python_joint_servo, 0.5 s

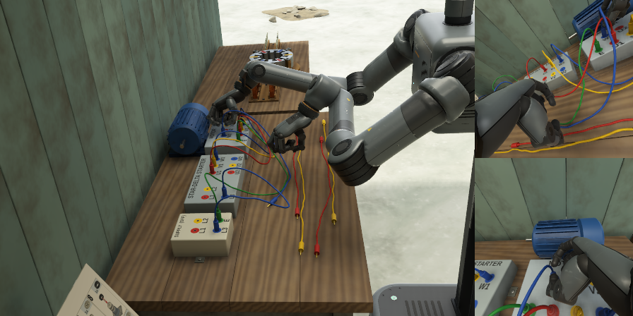R joints 32 23 -2 79 44 -68 36, 715 -227 88, 4 65 -76, 97 -22 -14, 4, tips 17 32 107, 25 61 109, 6 44 75, -13 40 67. L joints 53 26 -73 113 20 -107 105, 491 -36 80, 3 0 -100, -94 -33 -3, 16, tips 17 -24 108, 26 -68 109, 6 -44 75, -13 -40 66. Torso joints 649. Base. Camera 405 1353 814, 15 -87 -47, -99 -12 -10
right.servo_j([0.564, 0.403, -0.039, 1.386, 0.763, -1.181, 0.634])
right.gripper.move(0.004)
right.move_thumb(0.017, 0.032, 0.107)
right.move_index(0.025, 0.061, 0.109)
right.move_middle(0.006, 0.044, 0.075)
right.move_ring(-0.013, 0.040, 0.067)
left.servo_j([0.925, 0.452, -1.279, 1.977, 0.350, -1.865, 1.836])
left.gripper.move(0.016)
left.move_thumb(0.017, -0.024, 0.108)
left.move_index(0.026, -0.068, 0.109)
left.move_middle(0.006, -0.044, 0.075)
left.move_ring(-0.013, -0.040, 0.066)
torso.move(0.649)
base.move(0.000, 0.000, 0.000)

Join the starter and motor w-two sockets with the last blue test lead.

right.servo_j([0.563, 0.402, -0.039, 1.385, 0.763, -1.180, 0.633])
right.move_thumb(0.017, 0.031, 0.108)
right.move_index(0.026, 0.061, 0.109)
right.move_middle(0.006, 0.044, 0.074)
right.move_ring(-0.013, 0.040, 0.066)
left.servo_j([0.939, 0.452, -1.259, 1.992, 0.370, -1.890, 1.827])
left.gripper.move(0.013)
left.move_thumb(0.018, -0.026, 0.107)
left.move_index(0.026, -0.065, 0.109)
left.move_middle(0.006, -0.044, 0.074)
